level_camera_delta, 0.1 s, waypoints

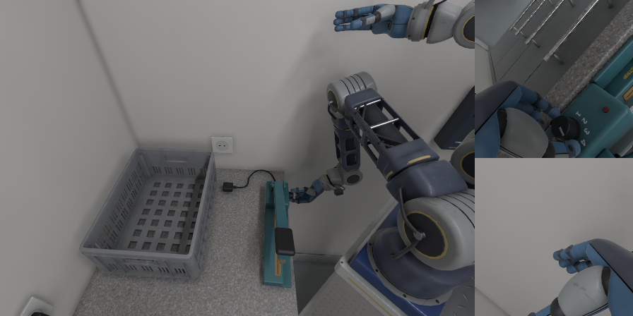R 228 139 550, -99 15 3, 4 10 99, 81, tips 13 -10 103, 18 89 104, 3 90 105, -11 90 102. L 200 719 527, -100 -4 -3, 3 -100 8, 19, tips 12 -17 104, 12 -62 105, 5 -36 62, -8 -34 55. Camera 753, -1 70 71, 100 1 0

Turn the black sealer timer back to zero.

R501501499 L500500501578476496499t500500500i500501500m500500501r500500498
